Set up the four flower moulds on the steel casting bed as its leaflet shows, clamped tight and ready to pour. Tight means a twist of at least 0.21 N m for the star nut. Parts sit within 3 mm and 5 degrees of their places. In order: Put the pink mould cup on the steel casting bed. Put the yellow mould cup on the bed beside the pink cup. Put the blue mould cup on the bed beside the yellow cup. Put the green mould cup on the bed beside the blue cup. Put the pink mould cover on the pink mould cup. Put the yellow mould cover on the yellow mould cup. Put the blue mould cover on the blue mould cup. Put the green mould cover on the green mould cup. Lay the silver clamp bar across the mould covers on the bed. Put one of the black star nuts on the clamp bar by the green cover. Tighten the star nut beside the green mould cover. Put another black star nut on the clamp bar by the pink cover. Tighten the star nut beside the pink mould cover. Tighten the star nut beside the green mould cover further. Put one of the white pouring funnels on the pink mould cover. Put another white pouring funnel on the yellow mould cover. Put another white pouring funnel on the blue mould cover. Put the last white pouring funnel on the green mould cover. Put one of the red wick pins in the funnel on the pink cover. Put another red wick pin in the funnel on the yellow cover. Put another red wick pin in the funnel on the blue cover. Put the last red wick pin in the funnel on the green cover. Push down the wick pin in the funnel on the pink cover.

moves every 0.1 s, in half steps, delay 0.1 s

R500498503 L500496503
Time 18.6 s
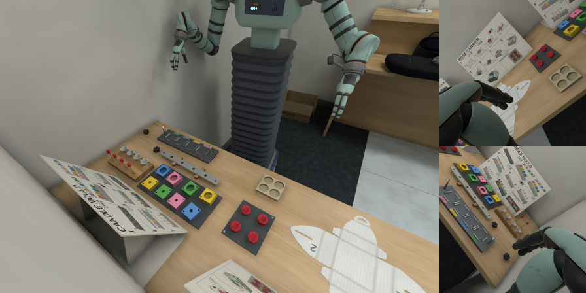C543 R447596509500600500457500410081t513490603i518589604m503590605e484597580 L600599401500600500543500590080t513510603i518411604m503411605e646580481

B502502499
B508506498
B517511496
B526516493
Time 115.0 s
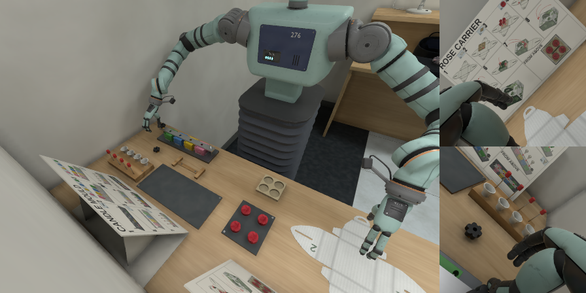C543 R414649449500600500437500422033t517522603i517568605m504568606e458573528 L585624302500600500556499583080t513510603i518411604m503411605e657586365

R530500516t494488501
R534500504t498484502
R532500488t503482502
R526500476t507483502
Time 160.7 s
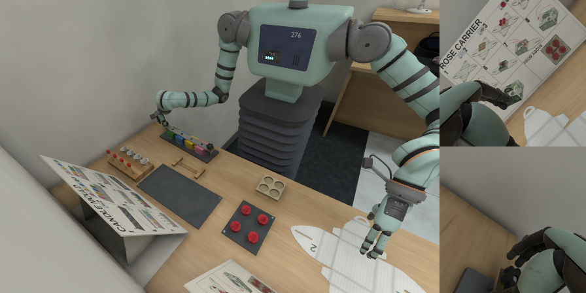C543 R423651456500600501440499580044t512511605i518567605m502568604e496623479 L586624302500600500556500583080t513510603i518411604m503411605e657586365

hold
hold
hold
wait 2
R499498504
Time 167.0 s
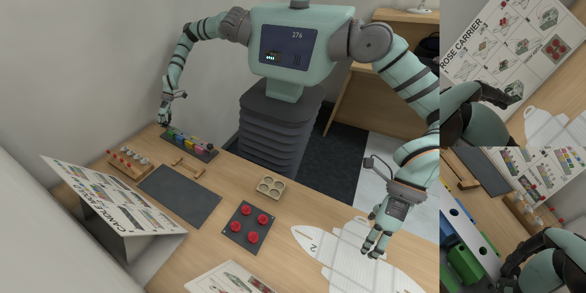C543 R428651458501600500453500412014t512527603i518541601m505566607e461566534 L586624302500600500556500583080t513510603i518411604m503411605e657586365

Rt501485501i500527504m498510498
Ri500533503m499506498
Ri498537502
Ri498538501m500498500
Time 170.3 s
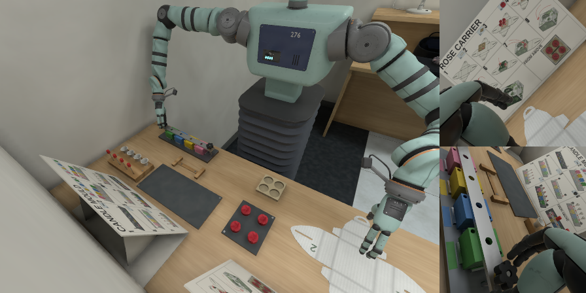C543 R424651458500600499507499400044t513511604i518568605m504567605e441543507 L585624302500600500556500583080t513510603i518411604m503411605e657586365

hold
hold
hold
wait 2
R504496501
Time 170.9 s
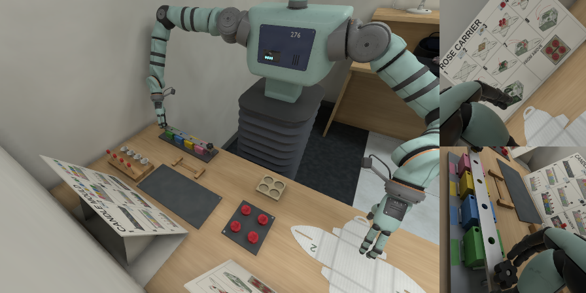C543 R424651458500600499510499401044t513511604i518568605m504567605e441543507 L585624302500600500556500583080t513510603i518411604m503411605e657586365

hold
hold
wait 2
R502496501500498500500e503506509
Re506510516
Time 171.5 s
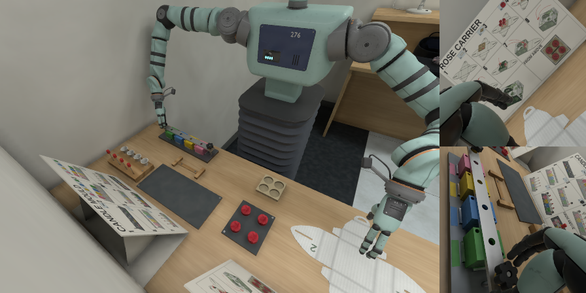C543 R424651458500600499510499401044t513511604i518568605m504567605e441544508 L585624302500600500556500583080t513510603i518411604m503411605e657586365

Re508510520
Re510512524
Re510516524
Re510512521
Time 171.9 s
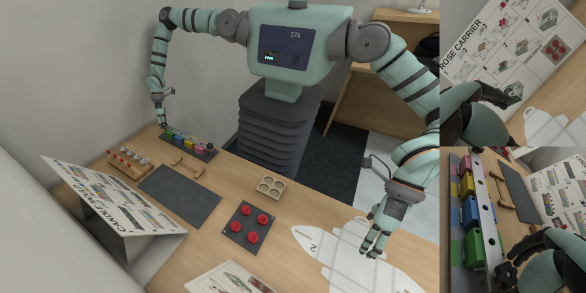C543 R424651458500600500511500401044t513511604i518568605m504567605e443546512 L585624302500600500556500583080t513510603i518411604m503411605e657586365

R502492501e507506514
R502480501e507492512
R502470501e506478509
R502468501e504478505
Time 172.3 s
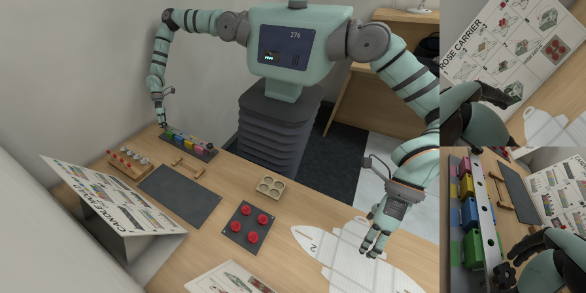C543 R424648458500600500511500401044t513511604i518568605m504567605e445545515 L585624302500600500556500583080t513510603i518411604m503411605e657586365

R503474499500506500500
R501484498500522500500
R502494497500540500500
R501496496500560500500
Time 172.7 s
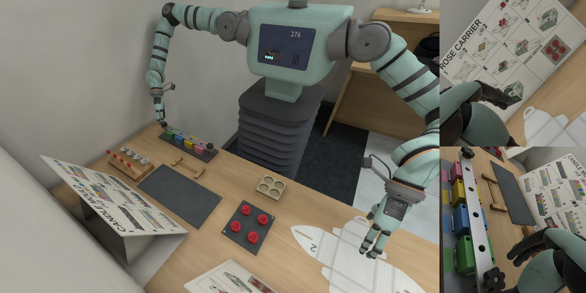C543 R424644458500600500499500400044t513511604i518568605m504567605e446541516 L585624302500600500556500583080t513510603i518411604m503411605e657586365

R501498498500576500500
R503500502500586500500
R501498506500588500500
R499494504501574503500
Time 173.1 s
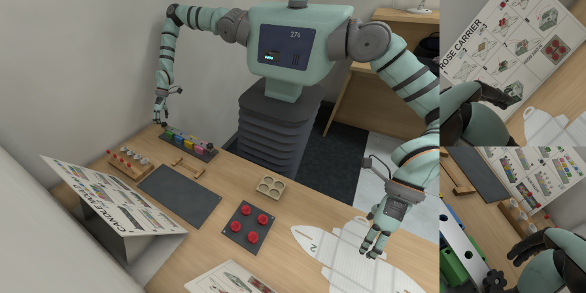C543 R424645457501600500444501417044t513511604i518568605m504567605e451548526 L586624302500600500556500583080t513510603i518411604m503411605e657586365

R502496501501554503500
R501498498499530502500
hold
hold
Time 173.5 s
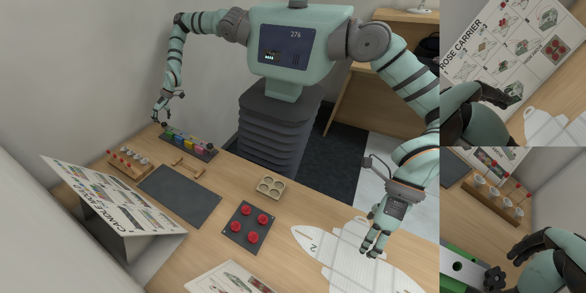C543 R424644457500600500420500440044t513511604i518568605m504567605e454554529 L586624302500600500556500583080t513510603i518411604m503411605e657586365

hold
R502510501
R501522503
R501526503
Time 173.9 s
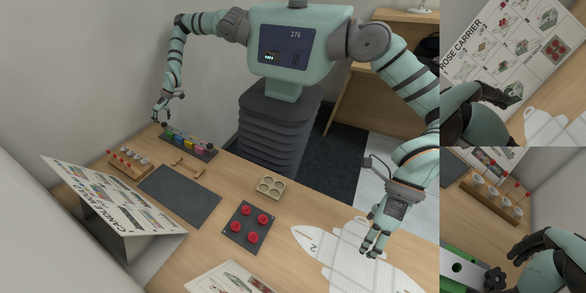C543 R424646457500600500420500440044t513511604i518568605m504567605e455557529 L586624302500600500556500583080t513510603i518411604m503411605e657586365

R500524500
R500514500
hold
R502498501
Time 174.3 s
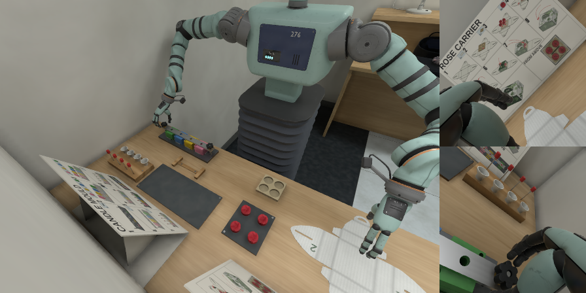C543 R424651457500600500420500440044t513511604i518568605m504567605e455561529 L585624302500600500556500583080t513510603i518411604m503411605e657586365

Rt500503500i500497500m499498500
Rt500508500i500492500m499492500
Rt500512500i500488500m500489500
Rt500511500i500488500m500489500
Rt500510500i500495500m500496500
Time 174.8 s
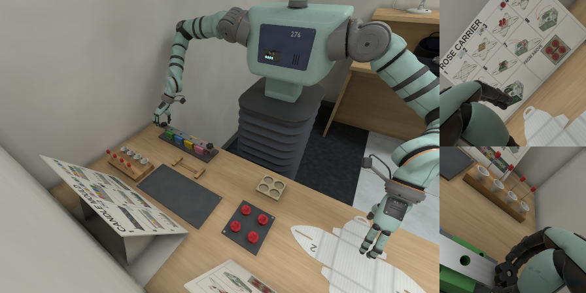C543 R424651457500600500420500440028t513519604i518560606m503560605e455562529 L586624302500600500556500583080t513510603i518411604m503411605e657586365

Rt500504499i500495499m500499499
Rt502517495i499488496m500495498
Rt503528488i499480492m501490496
R502496501500502500500
R502496501500514500500t504529487i499476491m501486495e499508497
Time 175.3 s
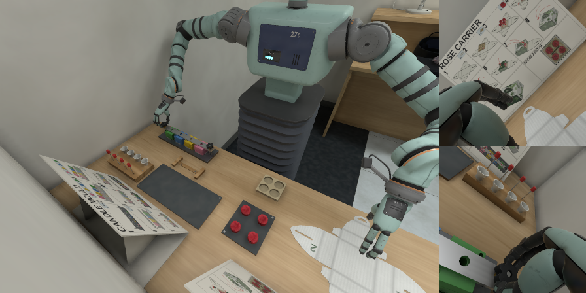C543 R424651457500600500420500440022t512523604i518558605m504559605e455562529 L585624302500600500556500583080t513510603i518411604m503411605e657586365

R502496501500530500500t504526490i499478493m500487496
R502496501500548500500t505521493i499482495m500489497
R502496501500560500500t507525490i499481493m500488496
R502496501500554500500t509529488i499480492m500487495
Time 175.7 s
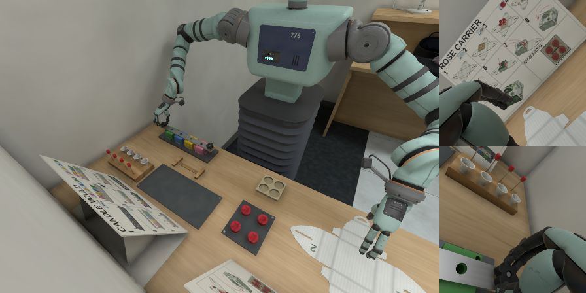C543 R424651457500600500407500464022t508523604i518556605m504558605e458570529 L585624302501600500556500583080t513510603i518411604m503411605e657586365

R503496499500538500500t510530487i499480492
R503496499502522501500t512530487m500490496
Rt513529487e497506493
Rt515529487
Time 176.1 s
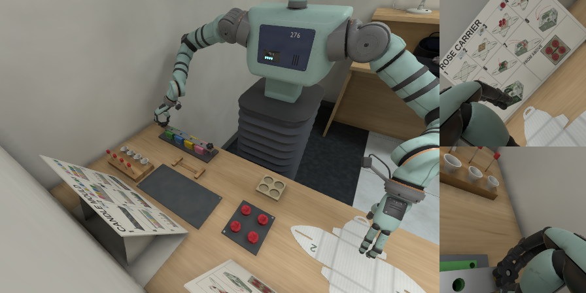C543 R424651458500600500401500487017t505525603i519554605m503554604e459576528 L585624302501600500556500583080t513510603i518411604m503411605e657586365

hold
R502496501500504500500
R500496500500522500500t517529487i498480492
R500496500500536500500
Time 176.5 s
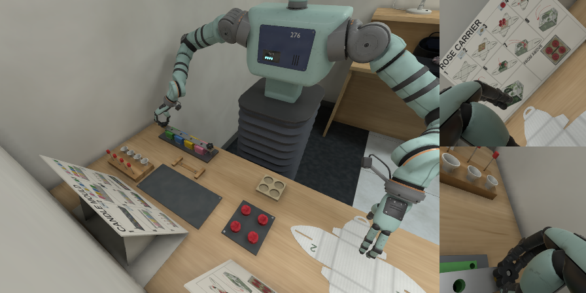C543 R424651457500600500401500490017t505525603i519554605m503555604e460578527 L585624302500600500556500583080t513510603i518411604m503411605e657586365

R501496498500528500500t519530486
Rt512531487i496479492m501487496
hold
hold
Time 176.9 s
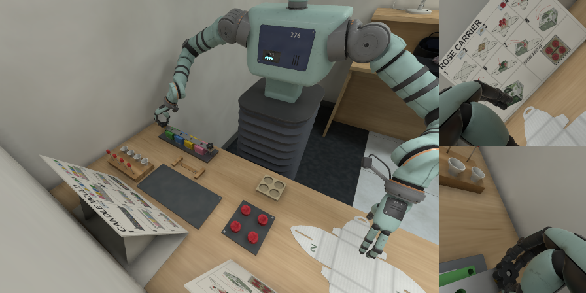C543 R423651457500600500400500505014t502527602i522552605m504555605e461582526 L585624302501600500556500583080t513510603i518411604m503411605e657586365

R503496499t510521493i495484494m500490497
Rt504508498i498495498m500497499
Rt501500500i500501500m500501500
Rt501499500i501501500m500502500
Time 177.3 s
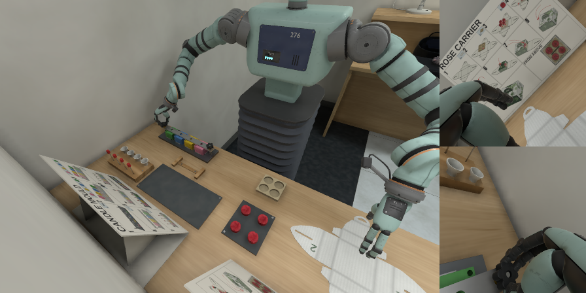C543 R423651457500600500400500505015t501526602i521552605m504555605e461582526 L585624302501600500556500583080t513510603i518411604m503411605e657586365

Rt502498500i501502500
Rt501497500i500502499m500502499
Rt503492501i500506500m500505500
Rt508486502i499512500m499512500
Rt510484502i497516500m499511500
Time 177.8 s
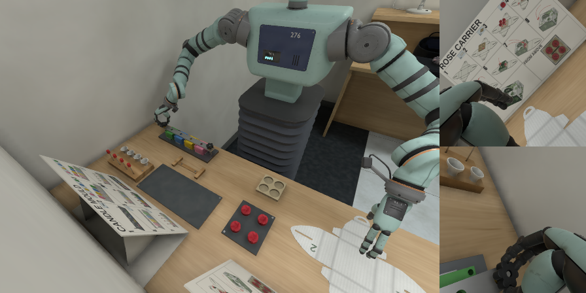C543 R424651457500600500400500505025t502521602i522558605m504560605e461582525 L586624302500600500556500583080t513510603i518411604m503411605e657586365

Rt509490501i497509500m499506500
Rt505497501i497503500m500501500
Rt502501500i498499500
Rt501502500
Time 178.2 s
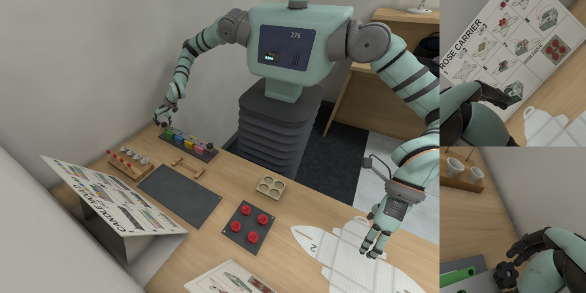C543 R424651457500600500400500506046t512510604i518568605m504568605e461582525 L586624302500600500556500583080t513510603i518411604m503411605e657586365

Ri499499500
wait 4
R499498502
hold
hold
hold
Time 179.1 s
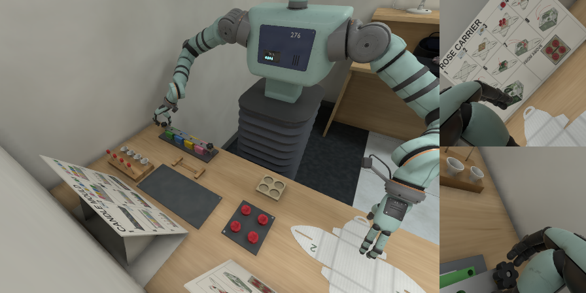C543 R423651457500600500400500506045t512511604i518568605m504568605e461582525 L586624302500600500556500583080t513510603i518411604m503411605e657586365

Ri500501500
Rt500495501i500506501m500503500
Rt500487501i501513501m501510501
Rt500482499i502518499m501517500
Rt501484498i502513499m502518500
Ri501508498
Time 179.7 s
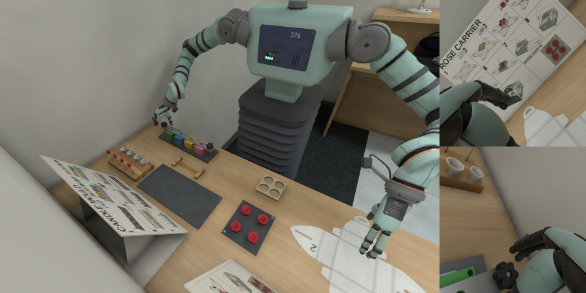C543 R423651457500600500400500506077t512495604i519585605m505584606e461582525 L586624302500600500556500583080t513510603i518411604m503411605e657586365

Ri501504499
hold
hold
hold
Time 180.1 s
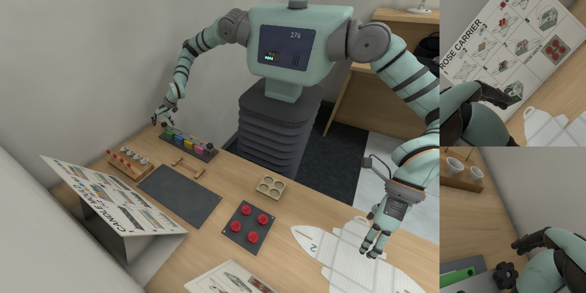C543 R423651457500600500400500506081t513490603i520589604m506589606e461582525 L586624302500600500556500583080t513510603i518411604m503411605e657586365

R498494492500496500500i500499500m500499499
R497492479500490500500t500503501i500497501m500498500
R494494459500480500500t500506502i500498501
R492498441500470500500t500506501i500496500m500497500
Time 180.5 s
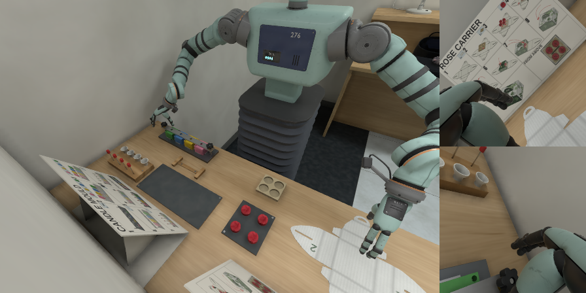C543 R422650452500600500400500497081t513492604i520587605m506588605e459582523 L586624302500600500556500583080t513510603i518411604m503411605e657586365

R488498432500466500500i500495501m500495500
R487496431498466499500t500505500i500496500
R488496432498466499500i500500499m500495500e475500459
R490498433498466499500t500505500i500500498m500495500e476500457
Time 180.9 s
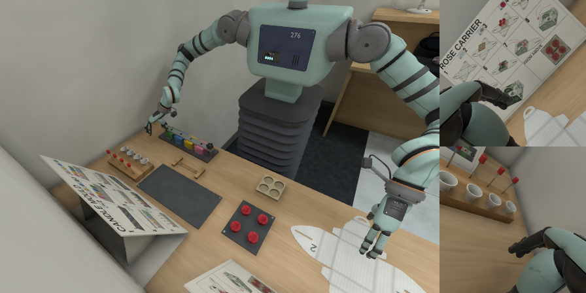C543 R420651437500600501404500472070t513498605i520579607m506583605e454584514 L585624302501600500556500583080t513510603i518411604m503411605e657586365

R489498430497466501500i500497498m500495500e479502457
R489498430497464501500t500505500i500506498m500495500
R489496430498464499500t500505500i500510499m500495500
R488496432500466500500t500505500m500495500
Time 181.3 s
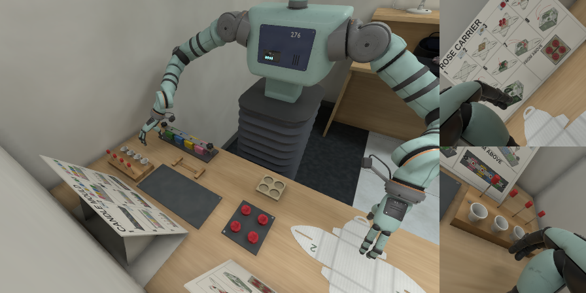C543 R417651421500600500415500447064t513504605i520584605m506576605e449584504 L586624302500600500556500583080t513510603i518411604m503411605e657586365

R488498432500466500500t500505500m500495500
R490498433498466499500t500505500m500495500
R490496433497466501500t500504500m500495500
R490496436497468501500t499504500m500495500
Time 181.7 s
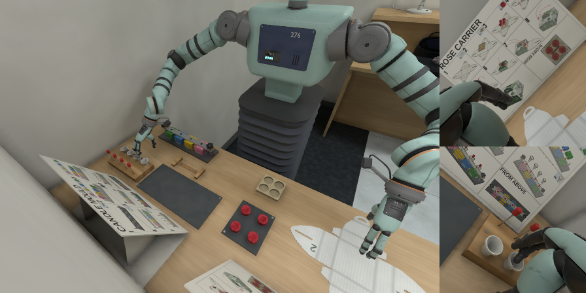C543 R414651406500600500432500427057t513509605i520588605m506570605e446585492 L586624302500600500556500583080t513510603i518411604m503411605e657586365

R494498452500476500500t499504500m500495500
R496498471500484500500t500507499i500494501m500497499
R497496486t500501500i500497501m500498500
Rt500501500i500493500
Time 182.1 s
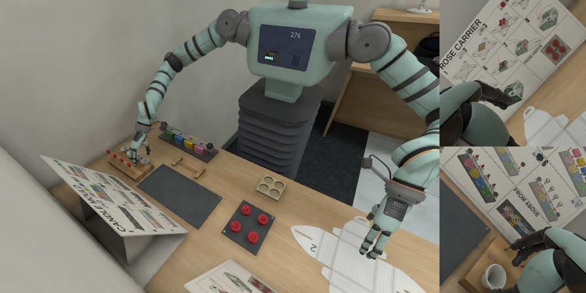C543 R413651398500600501442501419048t513514604i520584606m506566605e444584485 L586624302500600500556500583080t513510603i518411604m503411605e657586365

Rt500499500i500489499
Ri500490499
Ri500490500
Rt500504500i500498500m500498499
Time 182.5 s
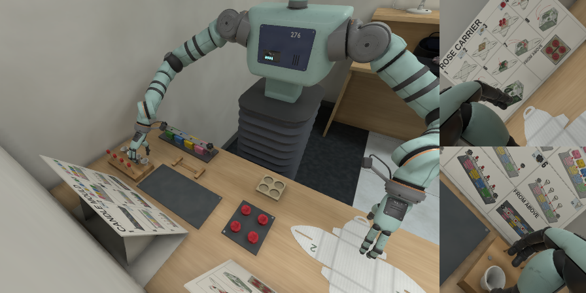C543 R413651398500600500442500419043t513513604i520572605m506565605e444584485 L586624302500600500556500583080t513510603i518411604m503411605e657586365

R502504501t500499500i500499500m500501500
R501510503t500499500i500495500m500501500
R501520503t500507499i500495500m500497499
R502528501t500499500i500499500m500501500
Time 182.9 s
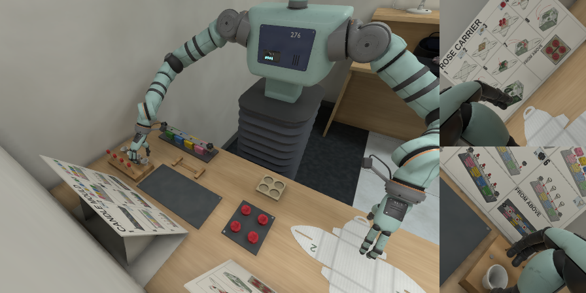C543 R413654398500600500441500419039t513515604i520567605m506565605e445586484 L586624302500600500556500583080t513510603i518411604m503411605e657586365

R502528501i500498500m500501500
R501520503
R502510501
hold
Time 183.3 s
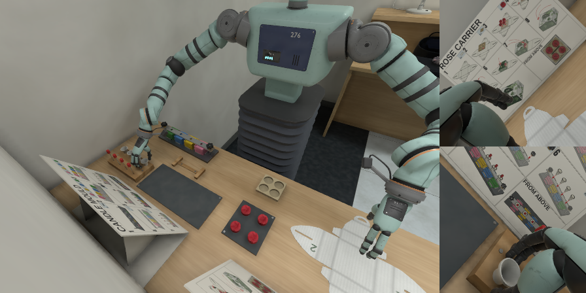C543 R413659398500600500441500419040t513513604i520566605m506566605e446588483 L586624302500600500556500583080t513510603i518411604m503411605e657586365

hold
Rt500501500i500499500m500499500
Rt500506500i500493500m500494500
Rt500512500i500488500m500489500
Ri500488500m500489500
Rt500510500i500491500m500489500
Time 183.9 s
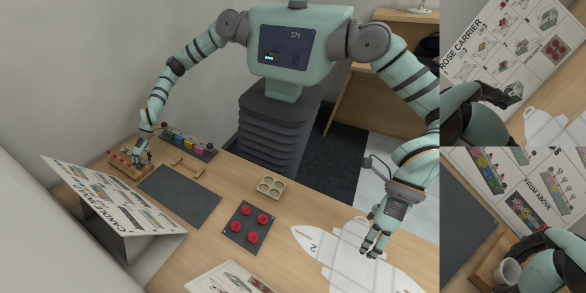C543 R413659398500600500441500419025t513520604i520557606m506558605e446588483 L586624302500600500556500583080t513510603i518411604m503411605e657586365

Rt500503500i500494500m500495500
Rt500497500i500498500m500495500
Rt501503499i500497499m500499499
Rt501511497i499495498m499497498
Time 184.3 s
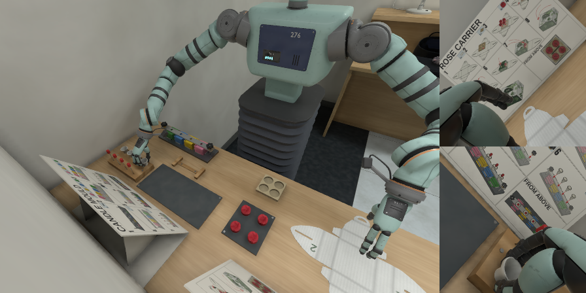C543 R413659398500600500441500419016t513523605i520552606m506551605e446588483 L586624302500600500556500583080t513510603i518411604m503411605e657586365

Rt502517494i499493497m499496497
Rt501515495
R501490503t501514496i499492498m500494498
R501478503i499491497
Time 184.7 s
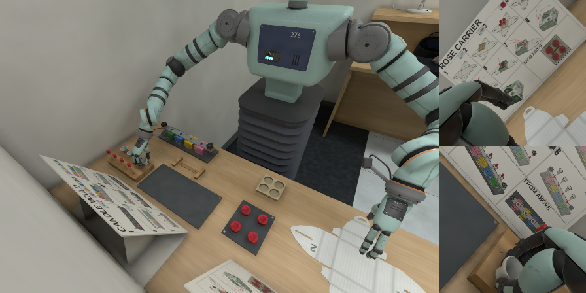C543 R413659398500600500441500419012t513527603i520551605m505551604e446588483 L586624302500600500556500583080t513510603i518411604m503411605e657586365

R509462504
R522446507497498501500i498491497
R543448519
R569464530499500502500
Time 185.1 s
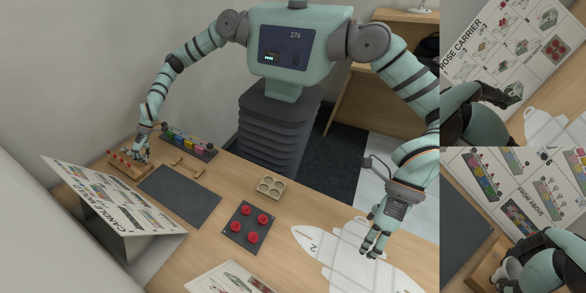C543 R416650399499600499442499418012t512526604i520551605m505551605e445584489 L585624302500600500556500583080t513510603i518411604m503411605e657586365

R586480534499500502500
R592490536497500501500
R593494537497500501500
R595494538498500503500
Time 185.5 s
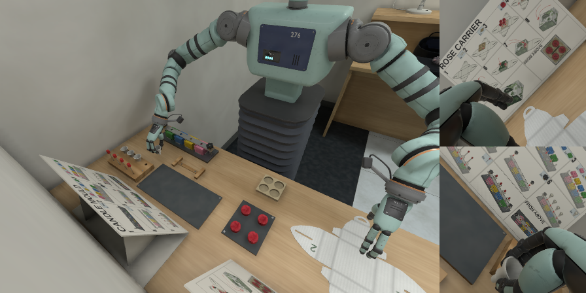C543 R434647406498600498442497419012t512526604i520551605m505551605e449586500 L586624302500600500556500583080t513510603i518411604m503411605e657586365

R595494538e525516538
R595494538497500501500e527518535
R595494538497500501500t503514496
R593494537497500501500
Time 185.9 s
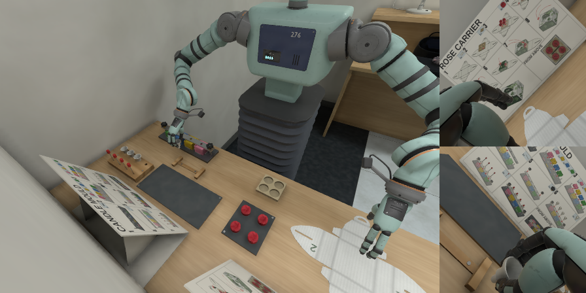C543 R455646414496600496442494419012t512526604i520551605m505551605e455591508 L586624302500600500556500583080t513510603i518411604m503411605e657586365

R585494536499500502500
R574494530499500502500
R553500521499500502500
R528510512
